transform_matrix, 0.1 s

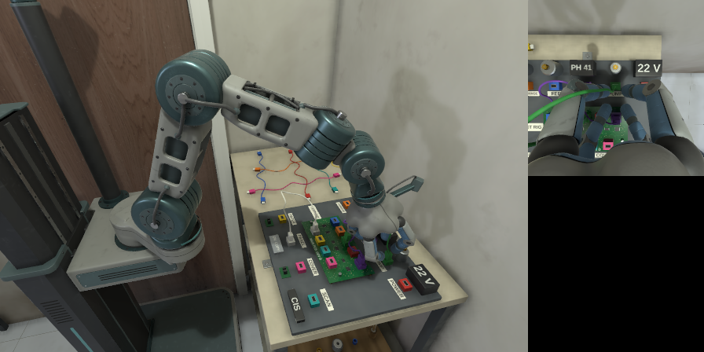R 619 -235 81, 37 0 -93, -65 -71 -26, 32, tips 0 -26 158, 26 0 158, 0 25 158, -24 0 158. Base. Camera 295 -598 562, 14 82 -56, 98 -20 -5
matrix: 0.660 -0.653 0.372 0.619 -0.703 -0.711 0.001 -0.235 0.264 -0.262 -0.928 0.081; gripper: 0.032; thumb: 0.000 -0.026 0.158; index: 0.026 0.000 0.158; middle: 0.000 0.025 0.158; ring: -0.024 0.000 0.158
base: 0.000 0.000 0.000

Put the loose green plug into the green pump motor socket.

matrix: 0.676 -0.663 0.320 0.608 -0.702 -0.712 0.007 -0.230 0.224 -0.229 -0.947 0.122; gripper: 0.033; thumb: 0.000 -0.027 0.158; index: 0.026 0.000 0.157; ring: -0.025 0.000 0.158
base: 0.000 0.000 0.001
